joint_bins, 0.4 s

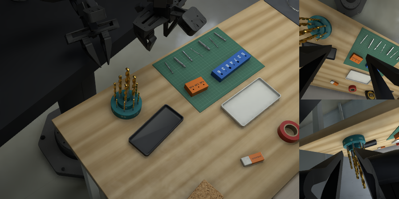R joints 87 37 86 -49 83 126, 235 -51 876, 73 -29 -62, 36 93 0, 22. L joints 58 37 49 -3 95 56, 352 34 983, 4 4 -100, 3 100 4, 66. Camera 659 -449 1566, -30 47 -83, 77 63 8

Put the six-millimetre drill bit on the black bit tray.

121 133 128 116 125 130 86 128 128 128 128 128 128 255
